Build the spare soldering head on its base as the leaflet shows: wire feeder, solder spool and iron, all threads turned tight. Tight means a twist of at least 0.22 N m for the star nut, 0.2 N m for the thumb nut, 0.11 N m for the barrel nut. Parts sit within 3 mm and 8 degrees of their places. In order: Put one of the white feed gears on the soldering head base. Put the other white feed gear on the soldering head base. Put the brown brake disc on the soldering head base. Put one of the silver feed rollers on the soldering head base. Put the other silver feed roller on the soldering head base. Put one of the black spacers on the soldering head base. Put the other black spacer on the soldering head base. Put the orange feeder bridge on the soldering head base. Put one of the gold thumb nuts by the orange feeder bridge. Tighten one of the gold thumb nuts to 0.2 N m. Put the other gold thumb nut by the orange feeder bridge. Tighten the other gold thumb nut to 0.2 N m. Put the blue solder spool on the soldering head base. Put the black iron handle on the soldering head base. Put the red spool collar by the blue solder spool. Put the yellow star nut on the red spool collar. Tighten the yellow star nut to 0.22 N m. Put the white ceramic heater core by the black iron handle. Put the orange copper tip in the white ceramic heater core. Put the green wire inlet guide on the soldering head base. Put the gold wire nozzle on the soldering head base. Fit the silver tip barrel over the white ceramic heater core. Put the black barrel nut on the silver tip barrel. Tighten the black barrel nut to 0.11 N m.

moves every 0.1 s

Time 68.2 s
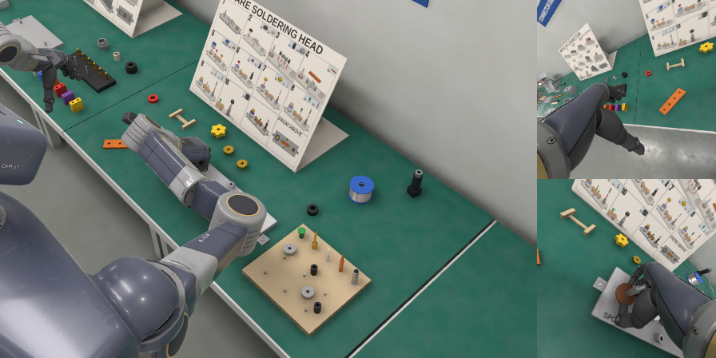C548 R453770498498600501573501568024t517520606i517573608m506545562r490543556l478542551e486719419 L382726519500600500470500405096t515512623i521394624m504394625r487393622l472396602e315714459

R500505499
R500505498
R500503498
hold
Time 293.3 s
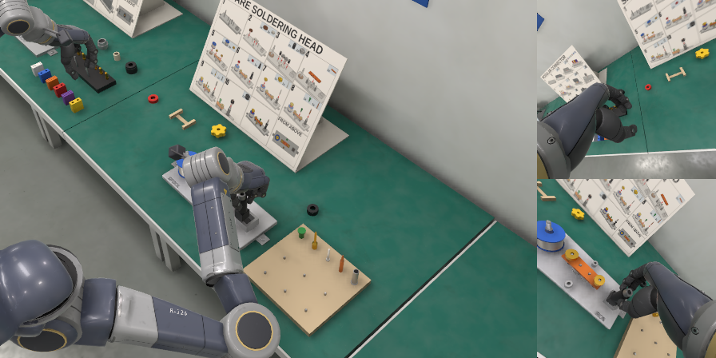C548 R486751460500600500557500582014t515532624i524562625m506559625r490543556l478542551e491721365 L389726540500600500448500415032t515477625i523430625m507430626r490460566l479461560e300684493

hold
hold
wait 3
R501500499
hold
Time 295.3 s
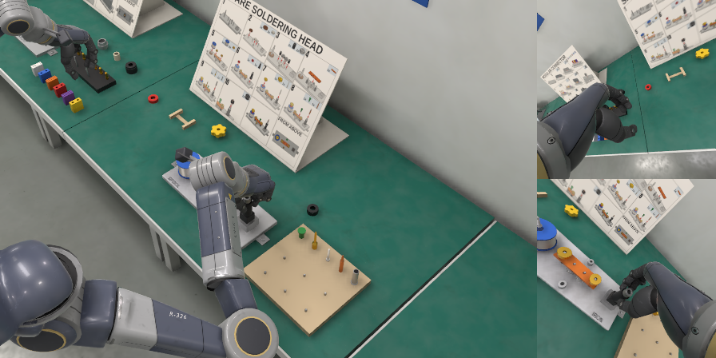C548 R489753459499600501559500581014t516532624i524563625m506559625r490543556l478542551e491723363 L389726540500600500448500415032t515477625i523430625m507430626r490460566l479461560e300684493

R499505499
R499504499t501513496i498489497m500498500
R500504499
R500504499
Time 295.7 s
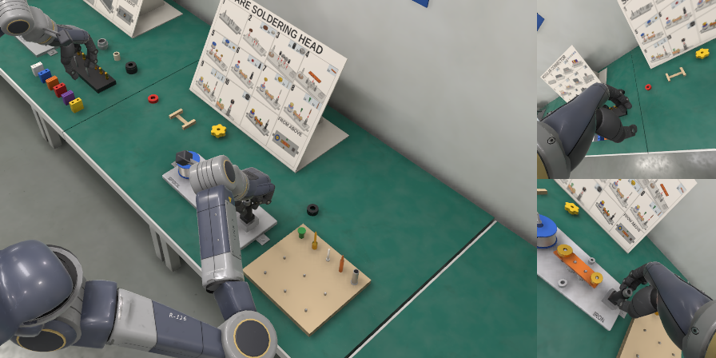C548 R489755459499600501559500581014t516532624i524563625m506559625r490543556l478542551e490724363 L389726540500600500448500415032t515477625i523430625m507430626r490460566l479461560e300684493

R500505499
R500505499
R500504499
R499503499
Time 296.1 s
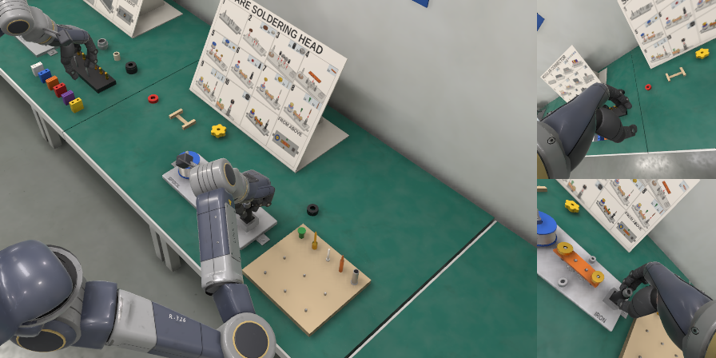C548 R489757460499600501559500581014t516532624i524562625m506559625r490543556l478542551e489726362 L389726540500600500448500415032t515477625i523430625m507430626r490460566l479461560e300684493

Rt501515496i498489496m500497499
Rt501517495i498488496
Rt502519494i498487495m500495498
Rt502520493i498487495
R500500499
hold
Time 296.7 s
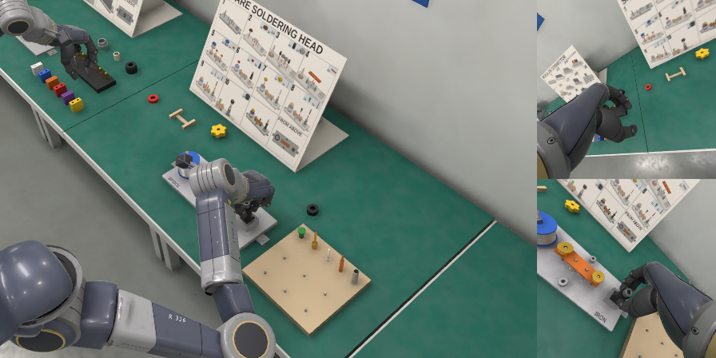C548 R489757460499600501559500581013t515532624i524562625m506559625r490543556l478542551e489726363 L389726540500600500448500415032t515477625i523430625m507430626r490460566l479461560e300684493

hold
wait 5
Rt501514496i498491497m500497499 L506506504t500501500i501498500m500498500
R500501499500499500500t500504499i499497499m500499500 L513515511
R500502499t500499500i500501500m500501500 L522524518
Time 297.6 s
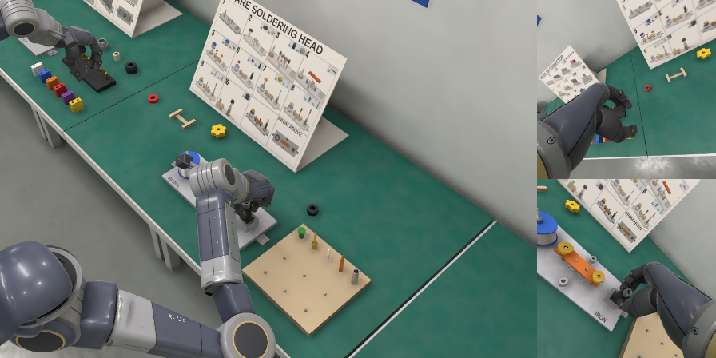C548 R488757459499600501559500581014t515532625i523562625m506559625r490543556l478542551e489726363 L391729543500600500448500415034t515478625i524428625m507428626r490460566l479461560e303686496

R500502499500500500500t500498500i500502500m500502500 L528530523e529514521
Rt500497500i500503500m500504500 L531534525e530517520
R500498499t500496500i500504500m500506500 L531535526e533519519
R500488498t500494500i500506500m500508500r500500503l500499501 L531535526e534518516
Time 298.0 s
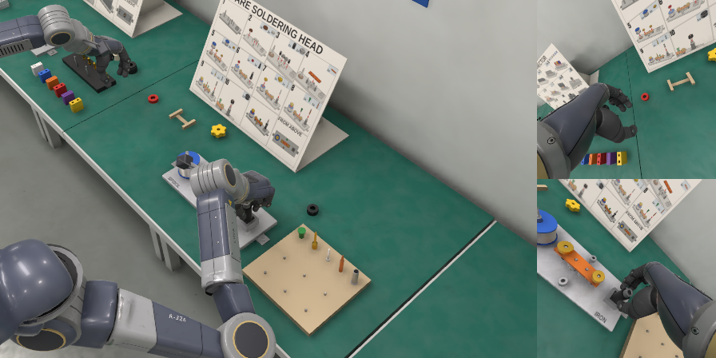C548 R489757460499600501559500581021t515528625i524566625m506563625r490543556l478542551e489726362 L404744554500600499448499415035t515478625i524428625m507428626r490460566l479461560e316693505

R499478498t500496500i500503500r500498506l501498505 L530535526501501499500e537521514
R501473496500501500500r500496505l500498504 L528533525e536520511
R504472492500502500500r500498505l501498506 L525531521e534518508
R511475480500504500500r500501503 L518526515e527516505
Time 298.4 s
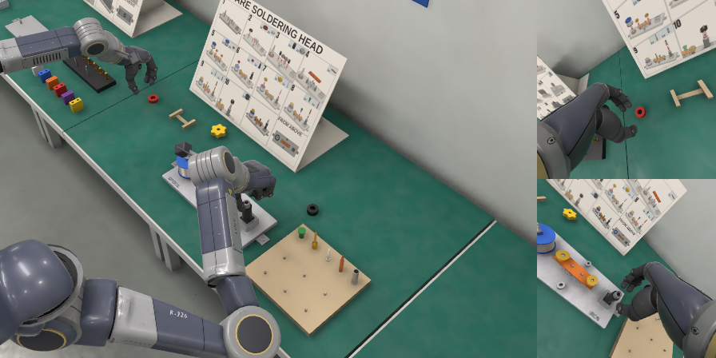C548 R490747458499600501560500580029t515524625i524569625m506569625r490540562l478540555e492721363 L417760566500600499447499415035t515478625i524428625m507428626r490460566l479461560e331701510

R518478467500506500500r500501503l501499504 L511519509e517512502
R524481456500508500500r500500502 L505510503e509506501
R528482450500509500500 Le505502501
R530484447500510500500r500499501
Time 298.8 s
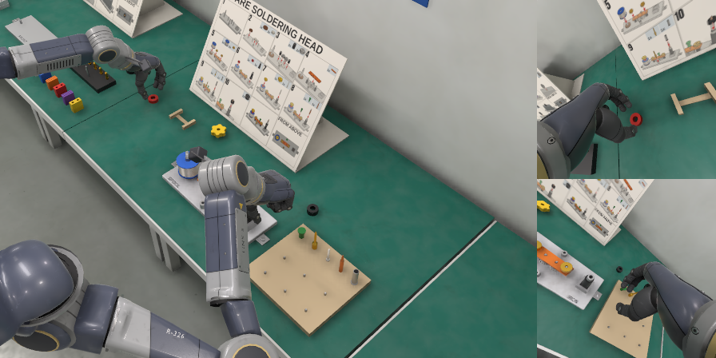C548 R500738440499600501569499572030t515524625i524569625m506569625r490541565l479539559e491718348 L420765568500600500447500415035t515478625i524428625m507428626r490460566l479461560e336704511

R530485446499511500500
R531486446499511500500e489496463
R532485446499511500500e488494464
R531485446499511500500e487494469
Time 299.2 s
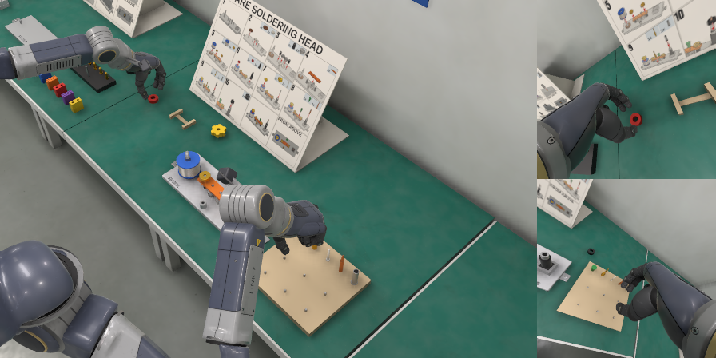C548 R515731416500600501580500559030t515524625i524569625m506569625r490540566l479539559e486718331 L420765568500600500447500415035t515478625i524428625m507428626r490460566l479461560e336704510

R529485448499510500500e487495473
R523488458500508500500e489496480
R515492471500506500500
R507496486
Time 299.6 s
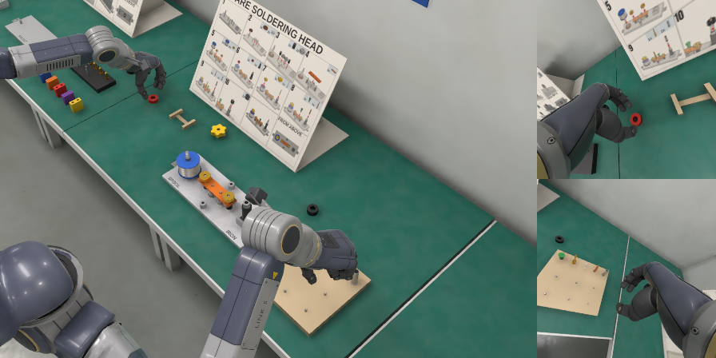C548 R525726398500600501587500549030t515524625i524569625m506569625r490540566l479539559e481716321 L420765568500600500447500415035t515478625i524428625m507428626r490460566l479461560e336704510

R502498496
hold
hold
hold
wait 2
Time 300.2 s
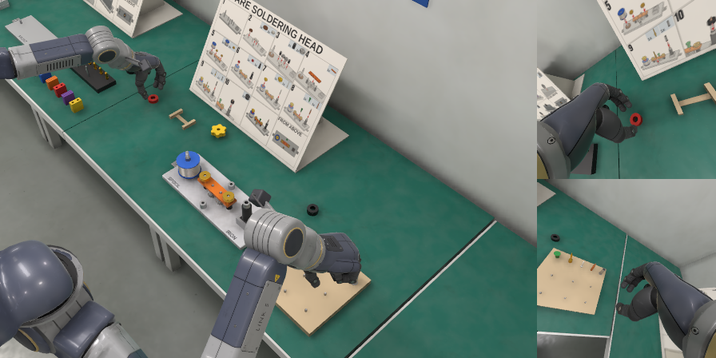C548 R526726397500600500588500548030t515524625i524569625m506569625r490540566l479539559e481716321 L420765568500600500447500415035t515478625i524428625m507428626r490460566l479461560e336704510

R498500500
hold
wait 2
L499500499
L499503499
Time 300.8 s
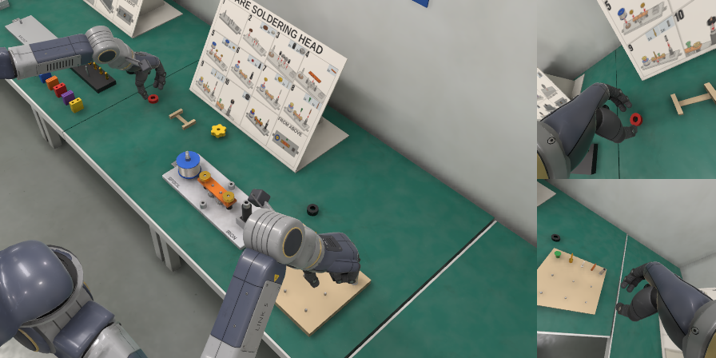C548 R526726397500600500587500548030t515524625i524569625m506569625r490540566l479539559e481716321 L420765568500600500447500415035t515478625i524428625m507428626r490460566l479461560e336704510

L499505498
L499505498500500501500
L500505498
L500505499
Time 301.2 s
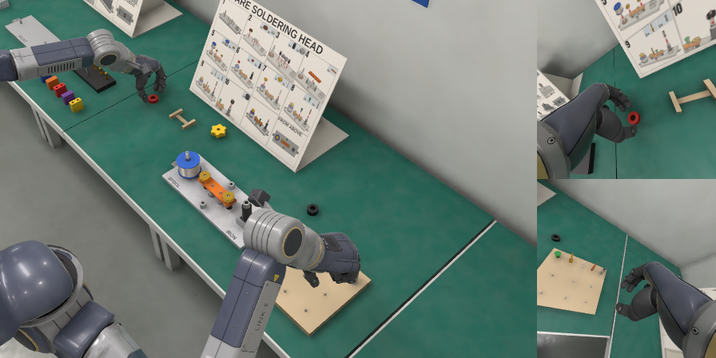C548 R526726397500600500588500548030t515524625i524569625m506569625r490540566l479539559e481716321 L420768568499600500447500415035t515478625i524428625m507428626r490460566l479461560e336706510

L499504499
L499504499
L499504499
L500504499
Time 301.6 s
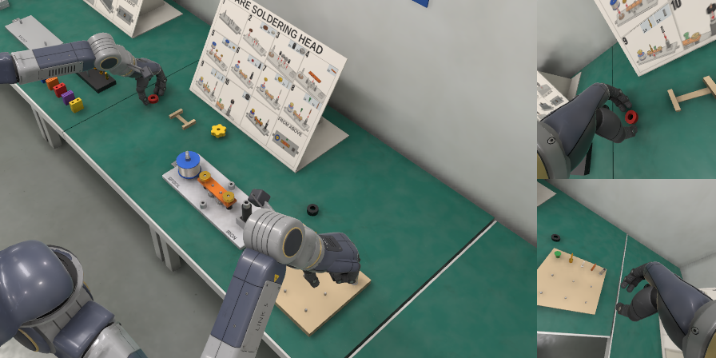C548 R526726397500600500588500548030t515524625i524569625m506569625r490540566l479539559e481716321 L420770568499600500447500415035t515478625i524428625m507428626r490460566l479461560e336707510

L500504499
L500504499
L499499500
hold
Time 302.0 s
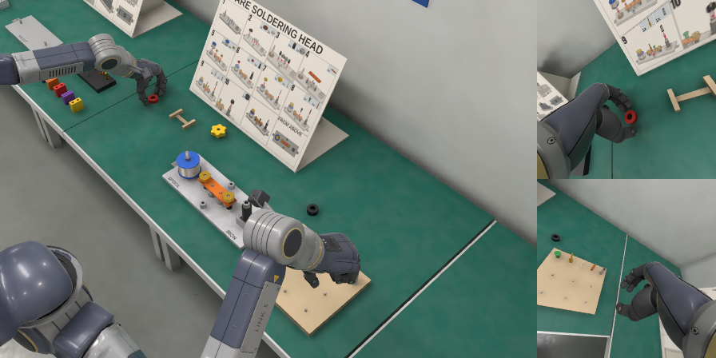C548 R526726397500600500588500548030t515524625i524569625m506569625r490540566l479539559e481716321 L420770568499600500447499415035t514478625i524428625m506428626r490460566l479461560e336707510

hold
hold
hold
hold
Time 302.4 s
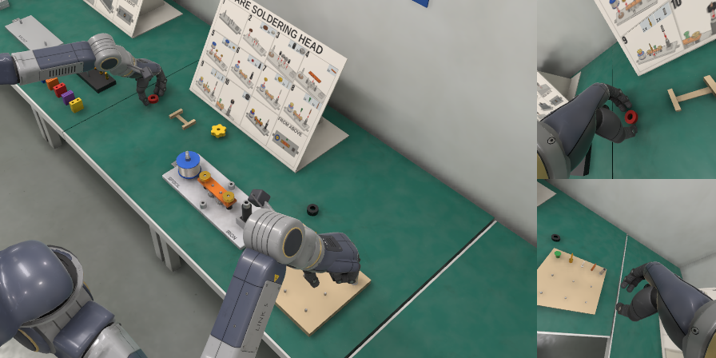C548 R526726397500600500588500548030t515524625i524569625m506569625r490540566l479539559e481716321 L420770568499600500447500415035t514478625i524428625m506428626r490460566l479461560e336707510

L500500499t501493500i500505500m500506500
hold
Li500505500
Lt500493500i500506500m500506500
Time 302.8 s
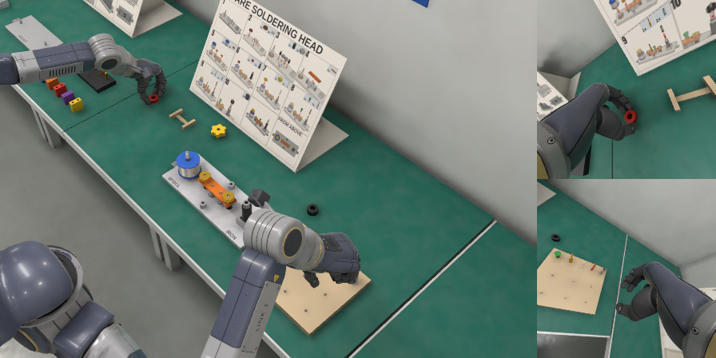C548 R526726397500600500587500548030t515524625i524569625m506569625r490540566l479539559e481716321 L420770568499600500447500415025t515473625i524433625m506434626r490460566l479461560e336707510

Lt500494500i500505500m500506500
Li500506500m500506500
Lt500494498i499502499m500502499
Lt501490497i499503499m500503498r500500499l500500499
Lt501485495i499505498m499505497r500500497l501500497
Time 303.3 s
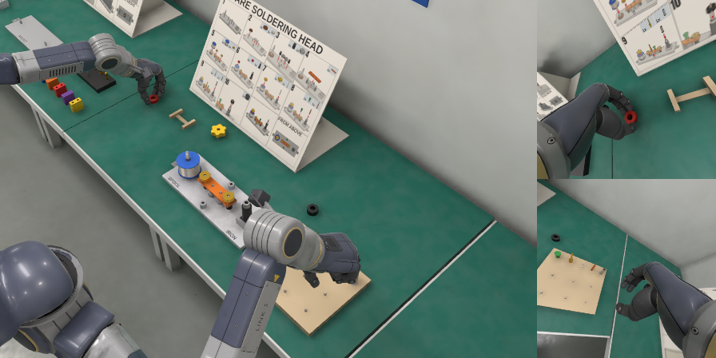C548 R526726397500600500588500548030t515524625i524569625m506569625r490540566l479539559e481716321 L420770568499600500447500415021t515473625i524436626m507437626r490460566l479461560e336707510

Lt502484496
Lt501486496i499506498r500500497
Lr500500497l501500497
hold
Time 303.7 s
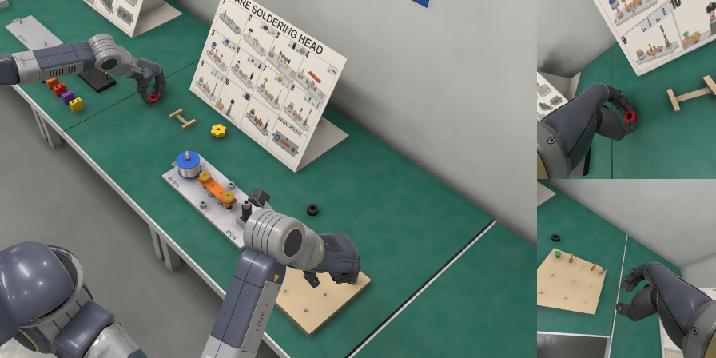C548 R526726397500600500588500548030t515524625i524569625m506569625r490540566l479539559e481716321 L420770568499600500447500415020t515471625i524436625m506437625r490460562l479461556e336707510

hold
L499496499r500500497l500500498
L499491499
L501488496
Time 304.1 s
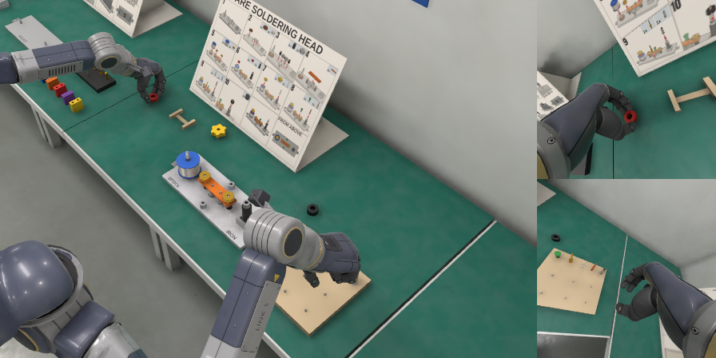C548 R526726397500600500588500548030t515524625i524569625m506569625r490540566l479539559e481716321 L420769568499600500447500415020t515471624i524435625m506436625r490460559l479461553e336707510

L503486491500502500500t501487497m500506498r500499498l500499498
L507484483500503500500
L511482474500504500500e499491501
L515481465500506500500i499507498r499499499l500499499e499489501
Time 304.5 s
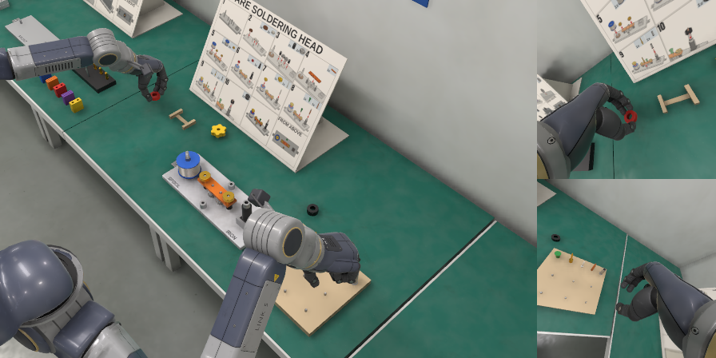C548 R526726397500600500588500548030t515524625i524569625m506569625r490540566l479539559e481716321 L424762560500600500443500418020t515471625i524435625m506436626r491460557l479460552e335703510

L518481457500508500500e502488502
L521482450500509500500e505490502
L523481446499510500500r500498499l500499500e508492502
L524480445499510500500e515490503
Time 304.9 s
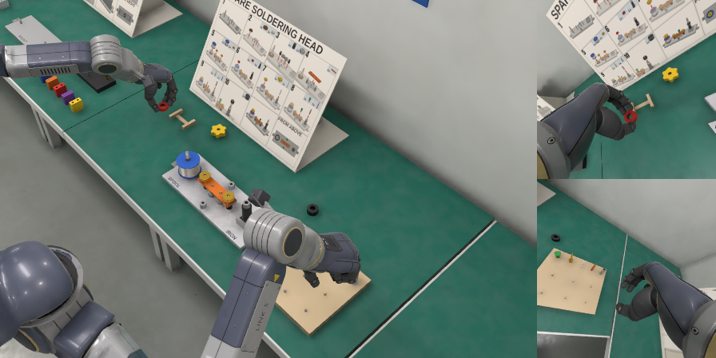C548 R526726397500600500588500548030t515524625i524569625m506569625r490540566l479539559e481716321 L433754539500600500433500426020t515471625i524436625m506437626r490459557l478459551e336699511

L524481445500510500500e517489503
L524482445499510500500e521490503
L523482445499510500500e525490503
L522487447500509500500e528494501
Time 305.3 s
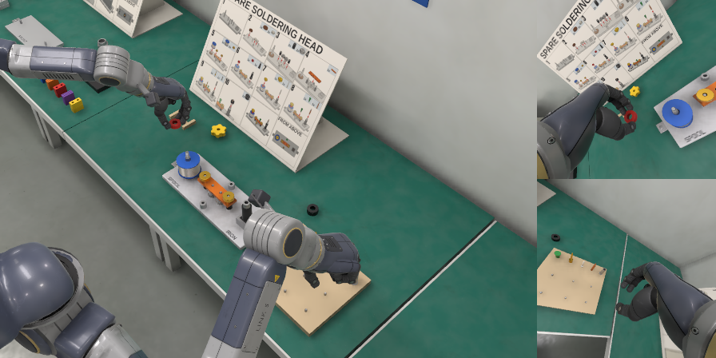C548 R526726397500600500588500548030t515524625i524569625m506569625r490540566l479539559e481716321 L445746515500600500422500437020t515471625i524436625m506437626r490457556l478458551e346694512

L520493453500508499500e527497500
L514505465499506500500e521503499
L508513479499504500500e513507499
L503510490
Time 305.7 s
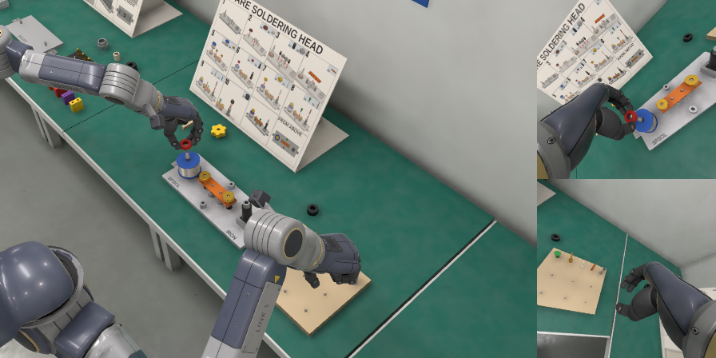C548 R526726397500600500587500548030t515524625i524569625m506569625r490540566l479539559e481716321 L452747499500600500417500445020t515471625i524436625m506437626r490457556l478458551e355694512

hold
hold
hold
hold
hold
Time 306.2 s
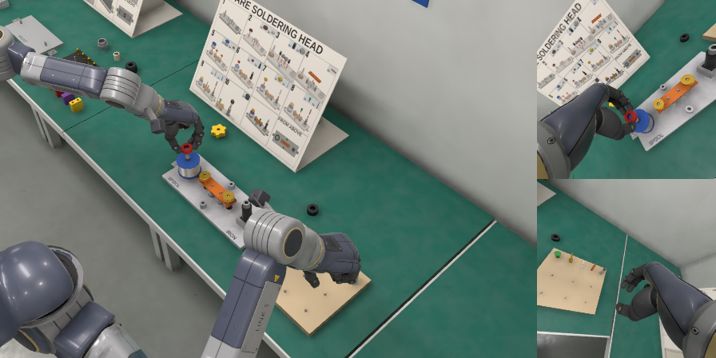C548 R526726397500600500588500548030t515524625i524569625m506569625r490540566l479539559e481716321 L452748498500600500416500445020t515471625i524436625m506437626r490457556l478458551e355695512

L500500501
hold
hold
Lt500487496
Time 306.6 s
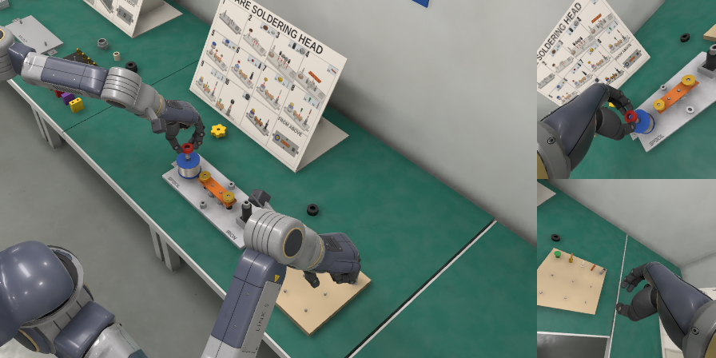C548 R526726397500600500588500548030t515524625i524569625m506569625r490540566l479539559e481716321 L452748498500600500416500445020t515471625i524436625m506437626r490457556l478458551e356695512

L498499500
hold
L498499500501501499500
L497500500502501499500
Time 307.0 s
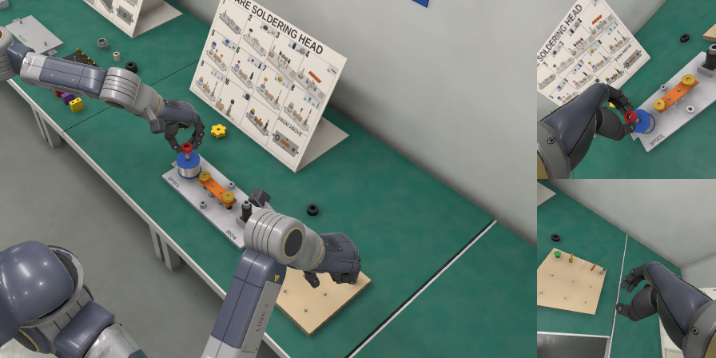C548 R526726397500600500587500548030t515524625i524569625m506569625r490540566l479539559e481716321 L452748499501600501416501446020t514471624i524436625m506436626r490457556l478458551e355695512

L497501500
L498502500
L499503500
L499504500
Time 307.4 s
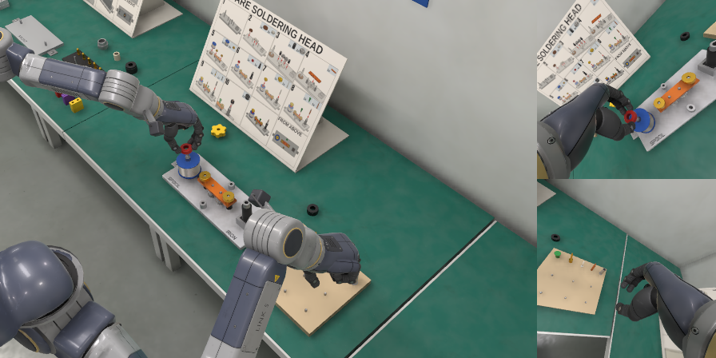C548 R526726397500600500588500548030t515524625i524569625m506569625r490540566l479539559e481716321 L452749499501600501416501446020t514471624i524436625m506436626r490457556l478458551e355695512

L499505500
L499505500
L499504500
L499504500
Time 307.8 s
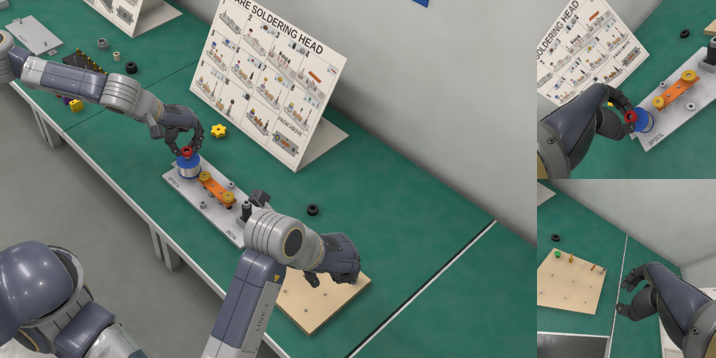C548 R526726397500600500588500548030t515524625i524569625m506569625r490540566l479539559e481716321 L452751499501600501416501446020t514471624i524436625m506436626r490457556l478458551e355697512

L499504500
L499504499t502488497i498507498m500507497
L499504499
L499504499
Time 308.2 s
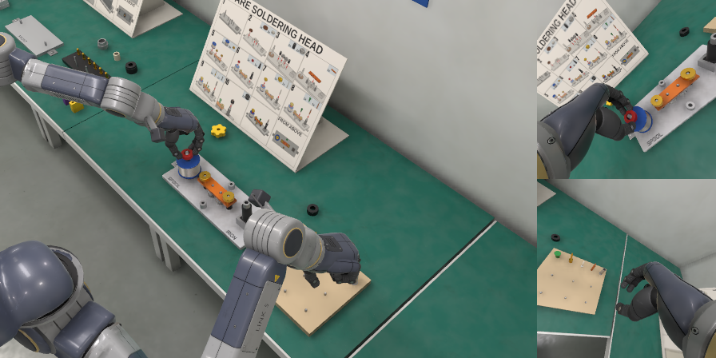C548 R526726397500600500588500548030t515524625i524569625m506569625r490540566l479539559e481716321 L452753499501600501416501446020t515471624i523436625m506437625r490457556l478458551e355698512

L498505500
L498505500
L499504500
L499504500
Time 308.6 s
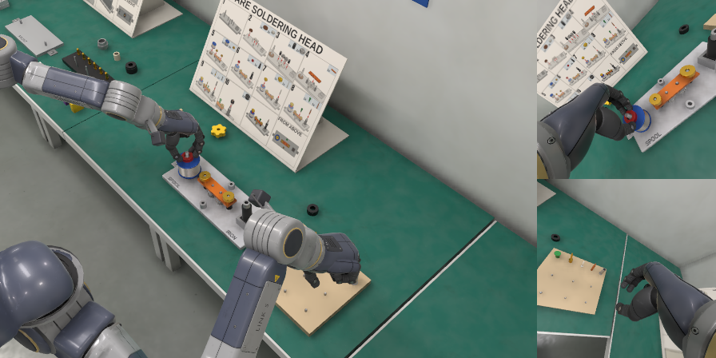C548 R526726397500600500588500548030t515524625i524569625m506569625r490540566l479539559e481716321 L452756499501600501416501446020t515471625i523435625m506437625r490457556l478458551e355700512

hold
L499499500
hold
hold
